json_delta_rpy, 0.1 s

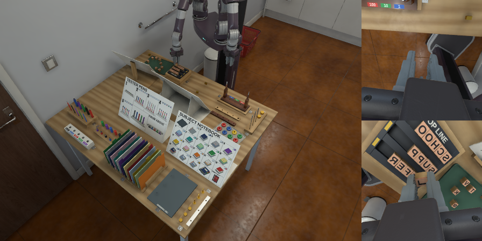R 404 91 125, 10 5 -99, 99 -10 9, 19. L 138 431 269, -1 0 -100, 35 -94 -1, 23. Base. Camera 1013 1646 1420, -24 -59 -77, -91 41 -3

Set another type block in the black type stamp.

{"right": {"position": {"x": -3.3, "y": 19.0, "z": -2.3}, "rotation": {"roll": -1.2, "pitch": -0.9, "yaw": 10.4}, "grip": 0.14}}
